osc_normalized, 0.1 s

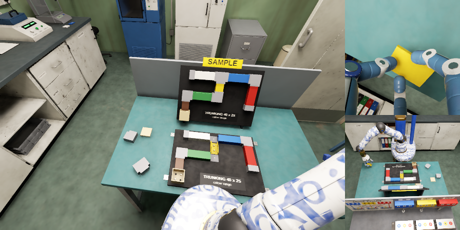R 271 -402 927, 2 22 -98, -9 -97 -22, 28, tips 0 -17 143, 23 8 147, -23 8 147. Base. Camera 17 160 1599, 65 8 -76, 12 -99 0

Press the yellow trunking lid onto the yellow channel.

[0.055, 0.143, 0.040, 0.011, 0.000, 0.147, 0.81, 0.000, 0.000, 0.000, 0.000, 0.000, 0.000, 0.000, 0.000, 0.000, 0.000, 0.000, 0.000]
